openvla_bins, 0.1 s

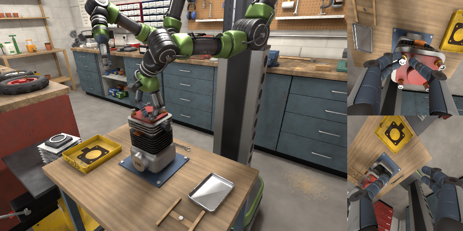R -276 -207 826, 4 90 44, -28 -41 87, 70, tips 0 -45 145, 12 43 147, -12 43 146. L -84 -5 693, 2 91 42, -83 -21 51, 15, tips 0 16 145, 12 -15 147, -12 -16 147. Base. Camera 549, -4 -90 -44

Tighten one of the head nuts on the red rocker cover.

128 128 128 128 128 128 142 128 128 128 128 128 128 128 128 128 128 128 128 129 125 128 11 128 126 128 128 130 128 128 130 128 128 128 128
